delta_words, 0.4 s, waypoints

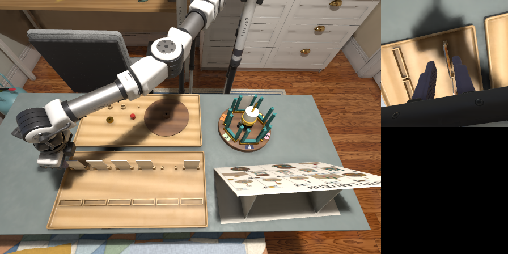R -393 596 224, -24 97 0, -2 -1 100, 26. Base. Camera 1509, 2 86 51, 100 -2 0

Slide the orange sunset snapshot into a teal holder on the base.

R down 33 away 3 tipaway 0 B500500500
